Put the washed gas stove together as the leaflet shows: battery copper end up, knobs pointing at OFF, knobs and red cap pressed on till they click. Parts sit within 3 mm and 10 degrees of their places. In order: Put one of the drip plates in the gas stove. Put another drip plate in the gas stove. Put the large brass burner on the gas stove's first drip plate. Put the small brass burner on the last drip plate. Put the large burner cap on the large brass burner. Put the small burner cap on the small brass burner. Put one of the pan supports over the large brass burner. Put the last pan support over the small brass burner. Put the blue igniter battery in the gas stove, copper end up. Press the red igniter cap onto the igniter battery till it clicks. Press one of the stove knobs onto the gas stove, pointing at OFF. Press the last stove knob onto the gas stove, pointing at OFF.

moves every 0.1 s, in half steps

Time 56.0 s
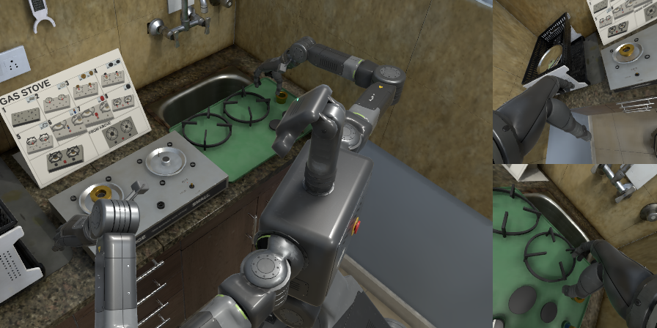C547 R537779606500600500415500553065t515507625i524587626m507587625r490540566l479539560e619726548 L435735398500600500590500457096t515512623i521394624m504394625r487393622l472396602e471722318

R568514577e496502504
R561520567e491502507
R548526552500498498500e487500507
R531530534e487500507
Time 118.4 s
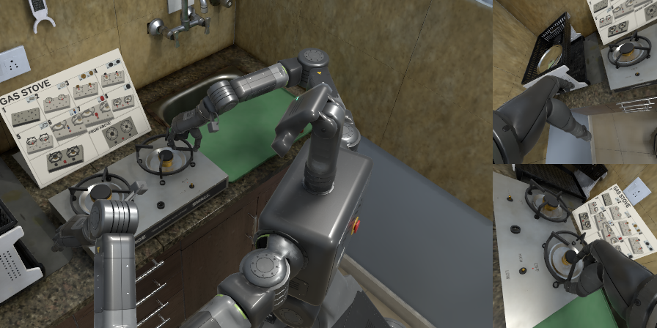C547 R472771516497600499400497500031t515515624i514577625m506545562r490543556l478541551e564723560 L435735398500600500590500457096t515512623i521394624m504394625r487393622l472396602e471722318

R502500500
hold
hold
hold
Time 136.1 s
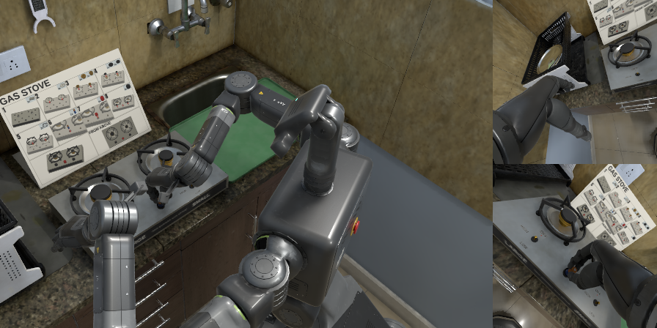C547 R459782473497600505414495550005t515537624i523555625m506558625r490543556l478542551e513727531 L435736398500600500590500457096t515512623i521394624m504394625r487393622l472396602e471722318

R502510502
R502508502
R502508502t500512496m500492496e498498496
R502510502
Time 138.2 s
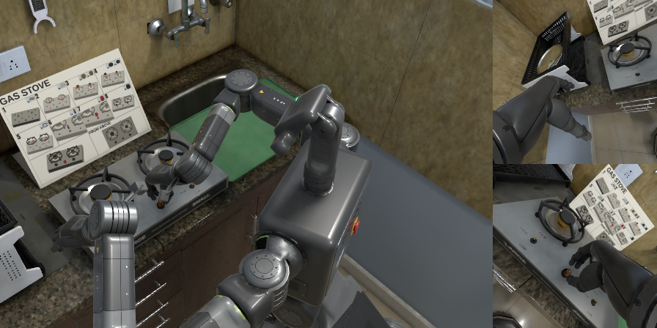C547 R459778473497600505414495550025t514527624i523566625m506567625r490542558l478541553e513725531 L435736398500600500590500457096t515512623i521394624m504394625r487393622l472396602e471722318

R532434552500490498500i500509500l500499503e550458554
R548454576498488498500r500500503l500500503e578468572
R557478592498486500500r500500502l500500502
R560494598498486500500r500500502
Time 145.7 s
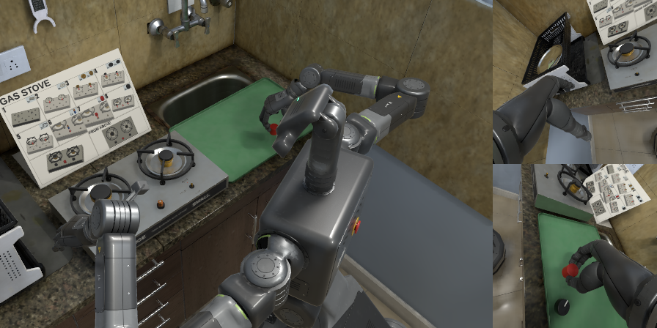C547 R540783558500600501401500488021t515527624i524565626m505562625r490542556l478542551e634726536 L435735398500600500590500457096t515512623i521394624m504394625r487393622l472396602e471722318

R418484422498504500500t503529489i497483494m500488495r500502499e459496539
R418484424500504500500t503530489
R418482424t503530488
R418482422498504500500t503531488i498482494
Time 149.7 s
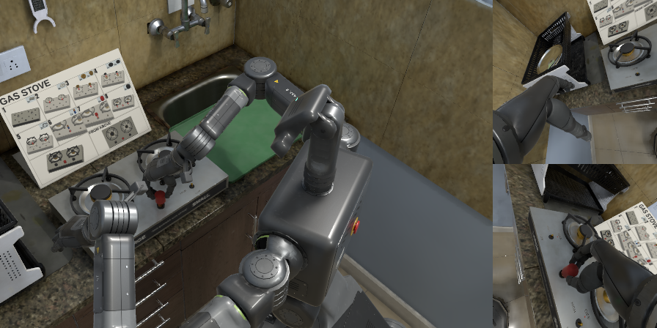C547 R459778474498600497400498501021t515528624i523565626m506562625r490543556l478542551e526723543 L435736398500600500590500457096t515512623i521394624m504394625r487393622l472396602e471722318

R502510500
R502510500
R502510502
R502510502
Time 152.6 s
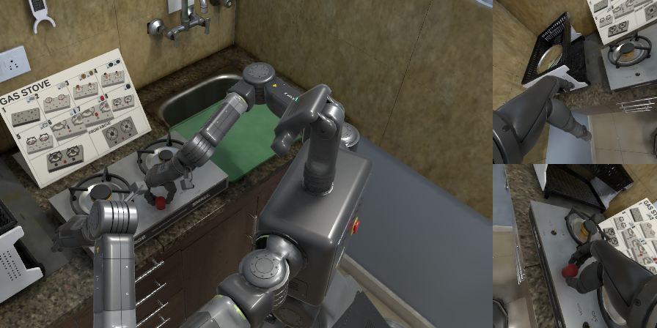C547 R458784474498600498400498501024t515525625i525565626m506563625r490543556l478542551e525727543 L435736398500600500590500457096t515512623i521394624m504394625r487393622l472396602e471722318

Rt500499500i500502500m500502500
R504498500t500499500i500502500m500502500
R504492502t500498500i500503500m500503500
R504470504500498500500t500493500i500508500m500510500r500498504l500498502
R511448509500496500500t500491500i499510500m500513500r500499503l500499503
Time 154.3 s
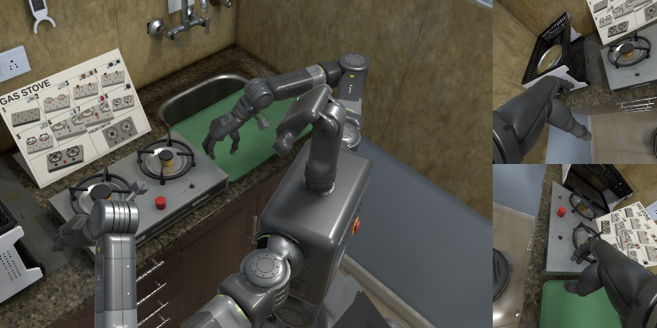C547 R503775518499600498406499466046t515516625i524577625m506578625r490540566l478540559e597723557 L435735398500600500590500457096t515512623i521394624m504394625r487393622l472396602e471722318

R579506580502482500500
R577506580502482498500
R577506582502482498500e573506464
R577506580500482498500e562510467
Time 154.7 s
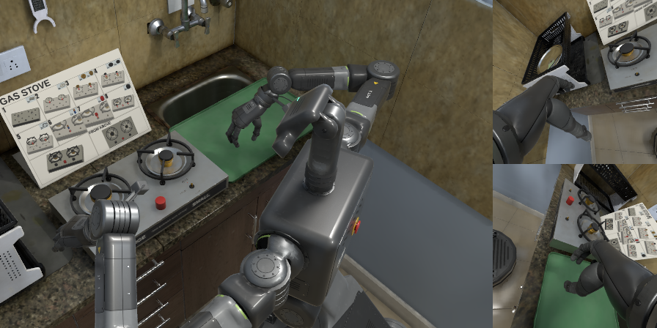C547 R517776533499600499410499456046t515516625i524577625m506578625r490540566l479539560e617724549 L435735398500600500590500457096t515512623i521394624m504394625r487393622l472396602e471722318

R576506578500482500500e550510468
R574506578502482500500e538506473
R577508580502480498500e527506480
R577508580502480498500
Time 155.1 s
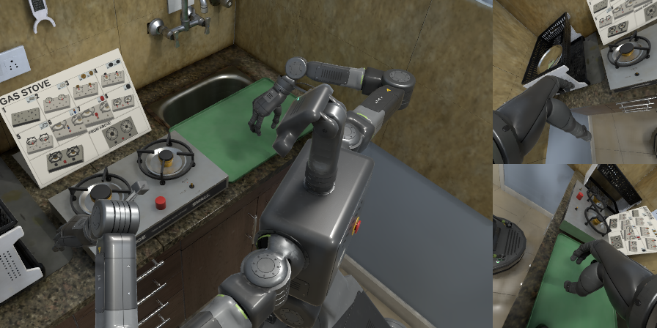C547 R534778550499600499416499445046t515516625i524577625m506578625r490540566l479539560e626726543 L435735398500600500590500457096t515512623i521394624m504394625r487393622l472396602e471722318

R575510580502482498500
R572514577502484498500
R563522567502484498500
R550528552502486498500
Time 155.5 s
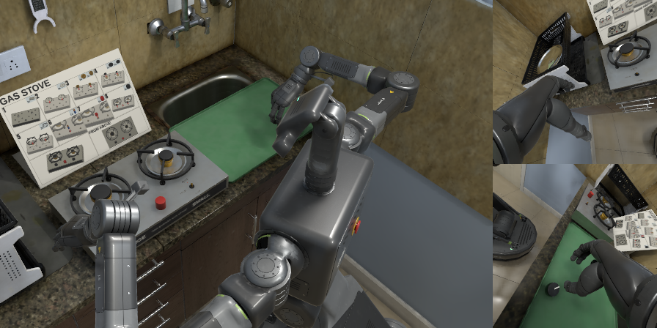C547 R552781568499600499425499434046t515516625i524577625m506578625r490540566l479539560e628726541 L435735398500600500590500457096t515512623i521394624m504394625r487393622l472396602e471722318

R531532536500490498500
R516530519500494498500
R505518508502496500500
R500506502502498500500
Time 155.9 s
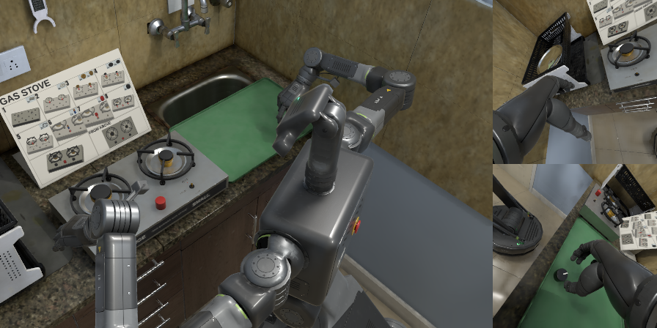C547 R557787573499600499429499430046t515516625i524577625m506578625r490540566l479539560e627725543 L435735398500600500590500457096t515512623i521394624m504394625r487393622l472396602e471722318

hold
R498498498
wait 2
R496498498
R494498498
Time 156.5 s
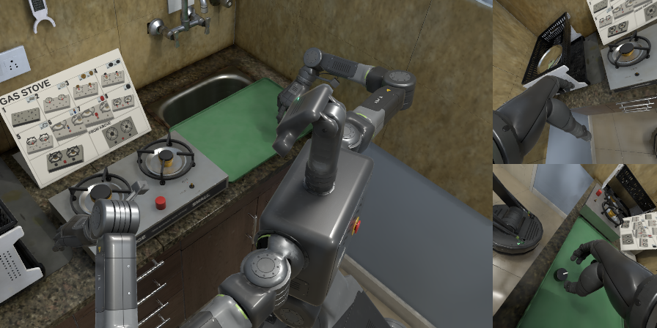C547 R557787573500600500429500430046t515516625i524577625m506578625r490540566l479539560e627725543 L435735398500600500590500457096t515512623i521394624m504394625r487393622l472396602e471722318

R494498498
hold
hold
R498520498
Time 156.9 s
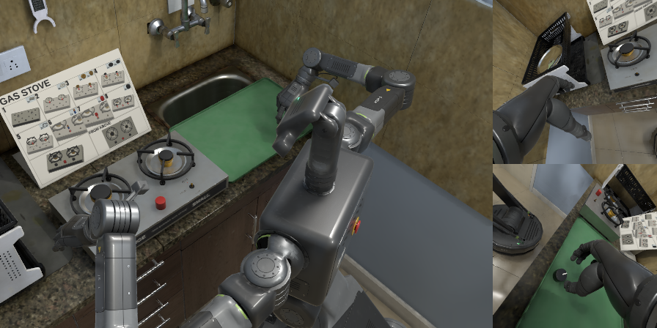C547 R556787573500600500429500430046t515516625i524577625m506578625r490540566l479539560e626725543 L435735398500600500590500457096t515512623i521394624m504394625r487393622l472396602e471722318

R500542498
R500554500e491504509
R498552500e491508509
R498540500
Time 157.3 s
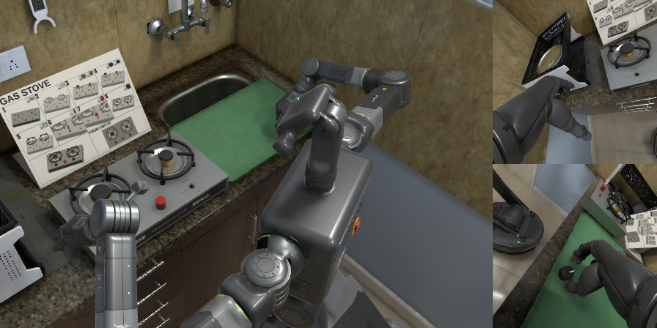C547 R556796573500600500429500430046t515516625i524577625m506578625r490540566l479539560e624726544 L435735398500600500590500457096t515512623i521394624m504394625r487393622l472396602e471722318

R498528500
R498514500
hold
hold
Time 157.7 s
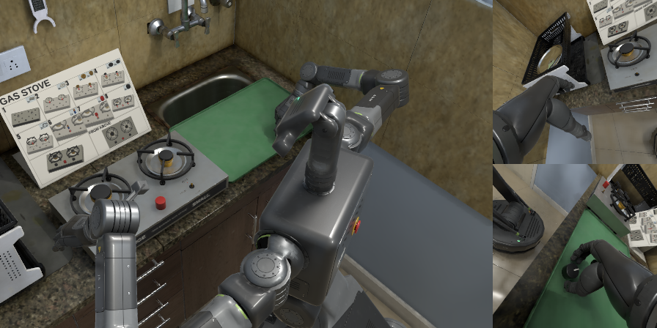C547 R556801573500600500429500430046t515516625i524577625m506578625r490540566l479539560e623726545 L435735398500600500590500457096t515512623i521394624m504394625r487393622l472396602e471722318

hold
Rt500505500i500495500m500495500
hold
Rt500505500i500494500m500495500
Rt500505500i500494500m500495500
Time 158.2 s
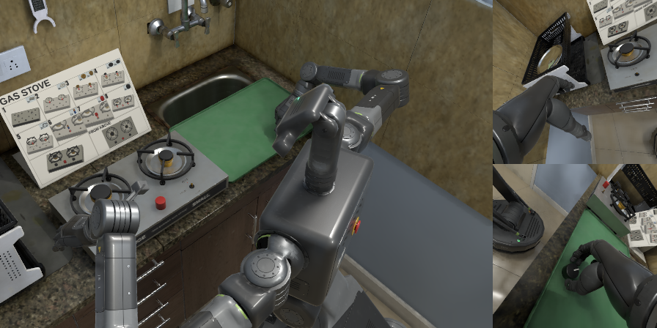C547 R556801573500600500429500430037t515520625i524572625m506573625r490540566l479539560e623726545 L435735398500600500590500457096t515512623i521394624m504394625r487393622l472396602e471722318

Rt500505500i500494500m500495500
Rt500505500i500494500m500495500
Rt500500499i499499500m500495500
Rt500503499i499497499m501500500
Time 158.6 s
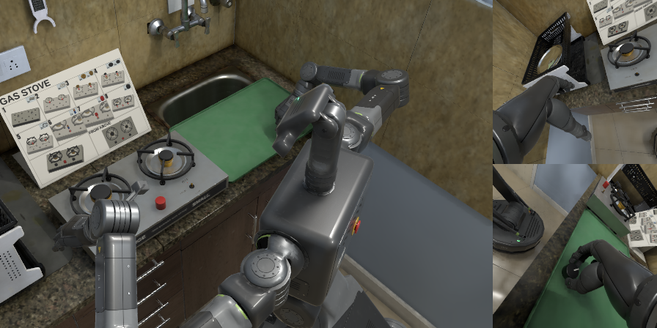C547 R556801573500600500429500430031t515522625i524568626m506568626r490540566l479539560e623726545 L435735398500600500590500457096t515512623i521394624m504394625r487393622l472396602e471722318

Rt501517496i498492498m500495498r500500498l500500498
Rt503530491i498486496m500489495r500500497
Rl501500497
Ri498485496r500500497l501501497
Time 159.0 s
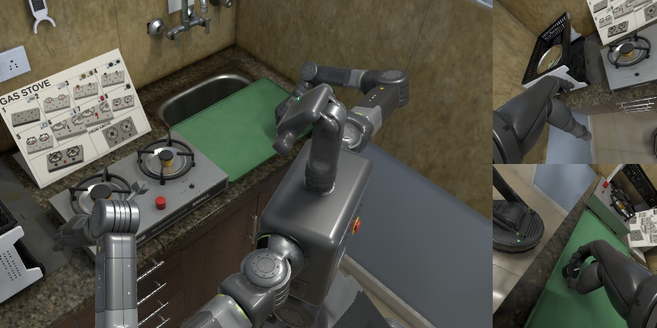C547 R556801573500600500429500430028t514525624i524568626m506567625r490540564l479539558e623726545 L435735398500600500590500457096t515512623i521394624m504394625r487393622l472396602e471722318

Rt503526492r500500497
R498496498r500500497l500500498
R498484498r500500497l500500498
R498466500
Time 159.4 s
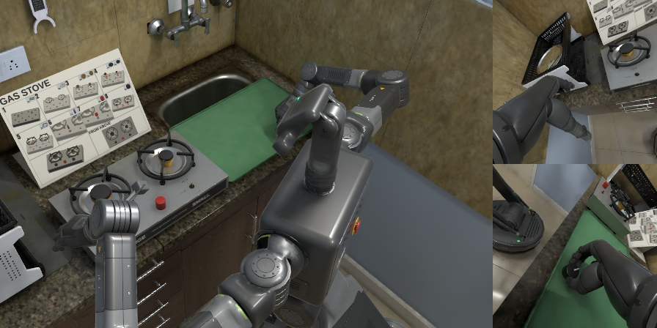C547 R556800573500600500429500430027t514525624i524567626m506567625r490540560l479540555e624726545 L435735398500600500590500457096t515512623i521394624m504394625r487393622l472396602e471722318

R487450487500504500500r500501497l500501498
R465442465500508500500
R445446444500510500500
R430460431500512500500t504526492r500501498l500501498
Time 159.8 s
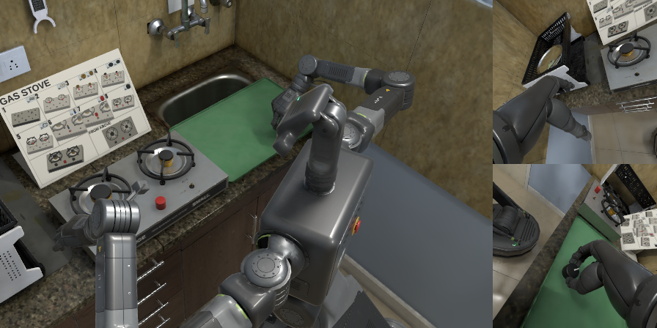C547 R550789567499600500426500433027t514525624i524567626m506567625r490541558l479540553e627726543 L435735398500600500590500457096t515512623i521394624m504394625r487393622l472396602e471722318

R424474424500512498500
R422480422500512500500t504528491i498485495m499488495
R422484422498514500500t504531489i498483494m499486494r499502499
R424486424498514500500t504535487i498481494m499485494
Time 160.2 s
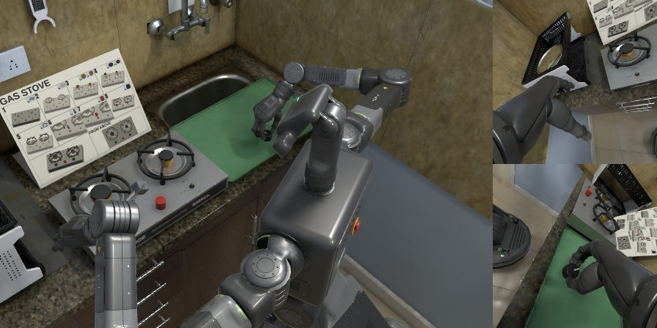C547 R536785552500600500420500439027t515525624i524567626m506567625r490542556l478541551e623724545 L435735398500600500590500457096t515512623i521394624m504394625r487393622l472396602e471722318

R424486422500512502500t505536486i497481494m500484494
R424486422500512502500
R424486422498514502500
R424486422498514500500
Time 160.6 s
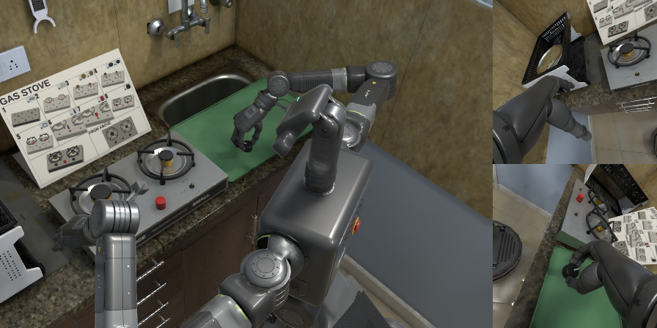C547 R520783536500600500415500447027t515525624i524567626m507567625r490543556l478541551e613724551 L435735398500600500590500457096t515512623i521394624m504394625r487393622l472396602e471722318

R424484424500512500500
R424486422500512500500e408496535
R422486422500514502500e398490528
R424484424500514502500
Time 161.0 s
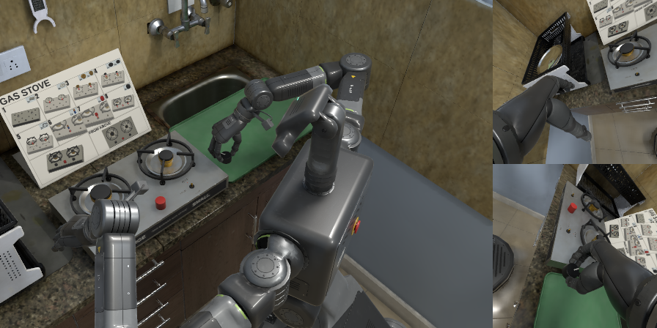C547 R501779518500600500410500456027t515525624i524567626m507567625r490543556l478541551e593723558 L435735398500600500590500457096t515512623i521394624m504394625r487393622l472396602e471722318

R426486422498514500500
R426486424498514500500
R424486424500514500500
R424486422500512502500e372488484
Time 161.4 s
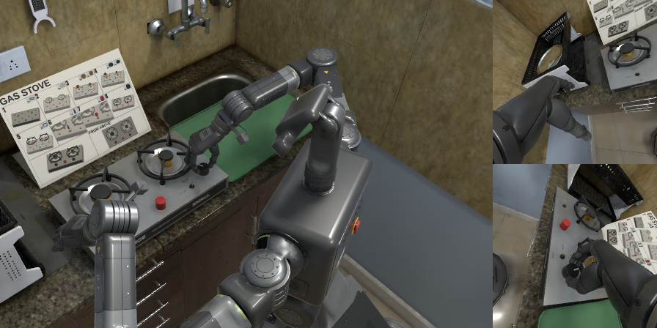C547 R487777503500600500407500464027t515525624i524567626m507567625r490543556l478541551e568722560 L435735398500600500590500457096t515512623i521394624m504394625r487393622l472396602e471722318

R426486422500512502500e376486474
R426484424500514500500e381488467
R426484424500514500500e382492453
R426486424500512502500e392492448
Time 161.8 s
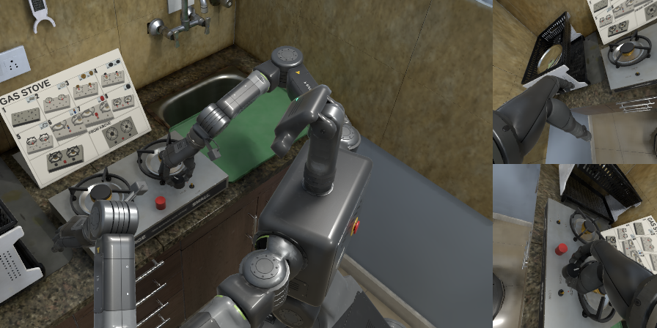C547 R468774485501600500403501474027t515525624i524567626m507567625r490543556l478541551e541719553 L435736398500600500590500457096t515512623i521394624m504394625r487393622l472396602e471722318

R426484424500512502500e397492438
R428488423500514500500e402494431
R428486425500512502500e414494431
R430490425500512502500e420496424
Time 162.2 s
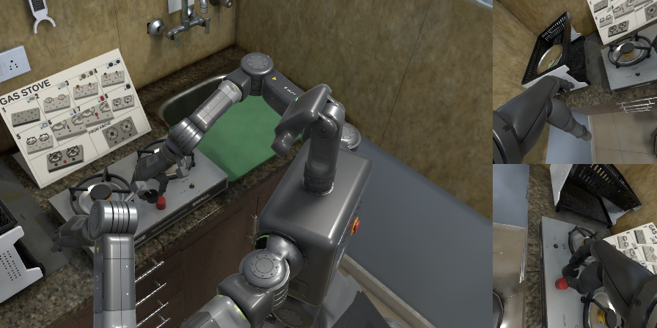C547 R454772470501600500402501482027t515525624i524567626m507567625r490543556l478541551e520717538 L435736398500600500590500457096t515512623i521394624m504394625r487393622l472396602e471722318

R437496433498512502500e432500425
R443506442500510502500e445506432
R459516457500508502500e457512443
R476528472500506502500e473518462
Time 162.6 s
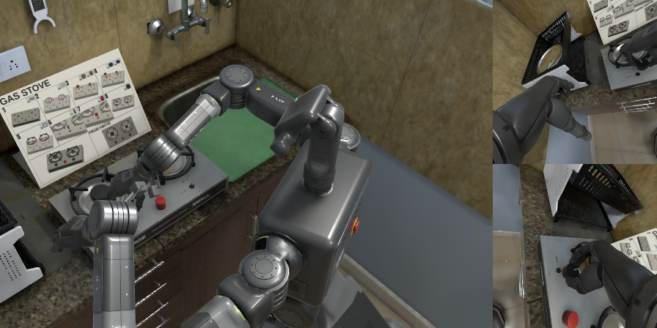C547 R439773455501600500400501490027t515525624i524567626m507567625r490543556l478541551e508718524 L435736398500600500590500457096t515512623i521394624m504394625r487393622l472396602e471722318

R489528487498504502500
R496522496
R502516500
R502506502i497480493m499483493
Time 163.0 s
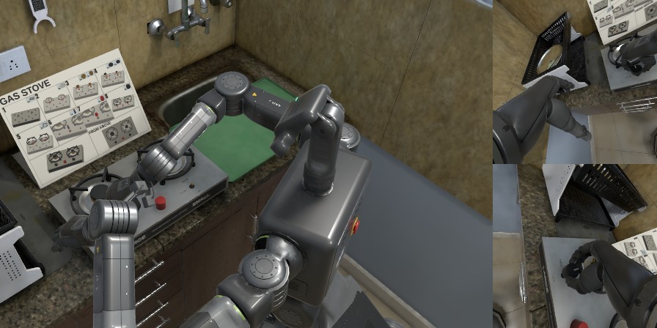C547 R437778453500600500400500492027t515525624i524567626m507567625r490543556l478541551e506722522 L435736398500600500590500457096t515512623i521394624m504394625r487393622l472396602e471722318

R502502502
hold
hold
R504498502
hold
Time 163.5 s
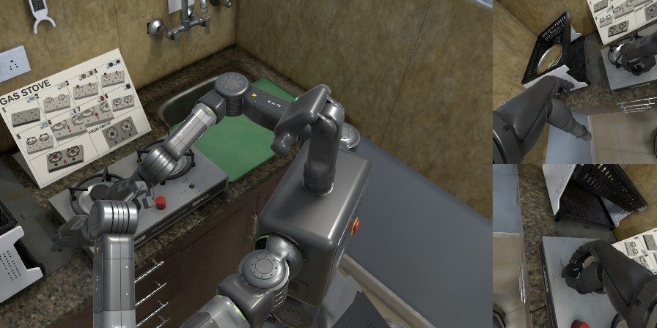C547 R437779453500600500400500492027t515525624i524567626m506567625r490543556l478541551e506722522 L435736398500600500590500457096t515512623i521394624m504394625r487393622l472396602e471722318

R504500502500502500500
R506502504500504502500
R508506501
R506508502
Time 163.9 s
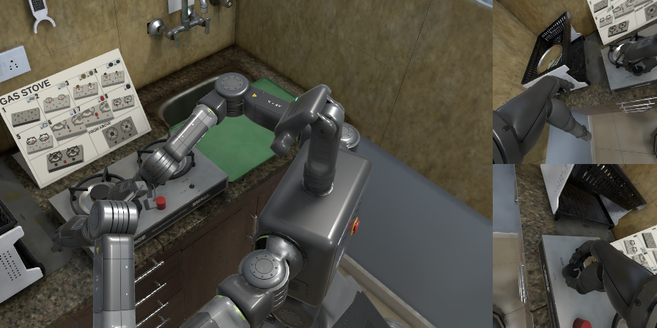C547 R438780454499600500400499494027t515525624i524567626m506567625r490543556l478541551e506723522 L435736398500600500590500457096t515512623i521394624m504394625r487393622l472396602e471722318

R504510502
R502508502
R502508500
R502510500
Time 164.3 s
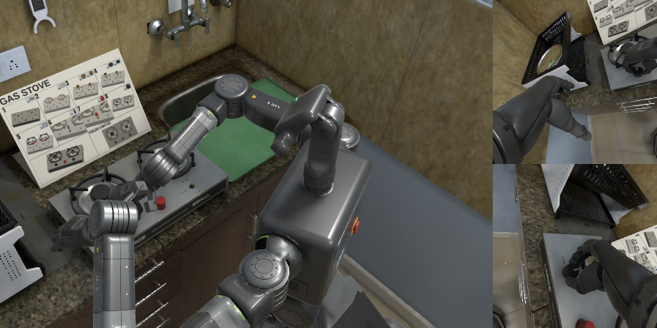C547 R438783454499600500400499494027t515525624i524567626m506567625r490543556l478541551e506724522 L435736398500600500590500457096t515512623i521394624m504394625r487393622l472396602e471722318

R502510502
R502508502
R502508502
R504512500
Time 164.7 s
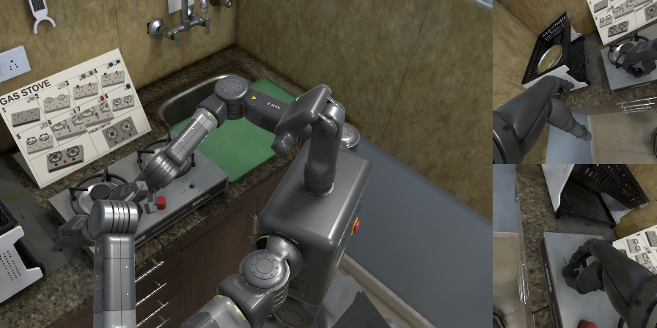C547 R438784454499600500400499494027t515525624i524567626m506567625r490543556l478541551e506725522 L435735398500600500590500457096t515512623i521394624m504394625r487393622l472396602e471722318

R504516500
R502520502
R502524502
R502526502
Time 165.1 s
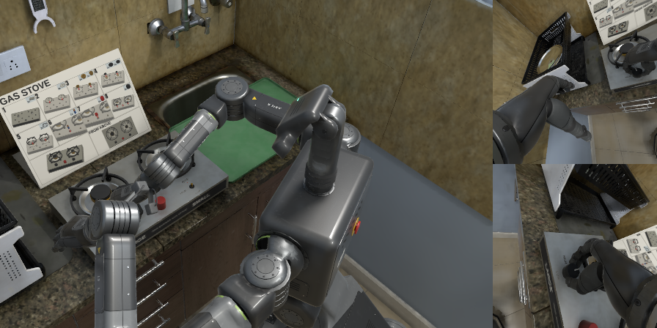C547 R438785453498600499400498494027t515525624i524567625m506566625r490543556l478541551e506726522 L435735398500600500590500457096t515512623i521394624m504394625r487393622l472396602e471722318

R502528502
R500500502500500500500
R502500502500500498500
R500502502
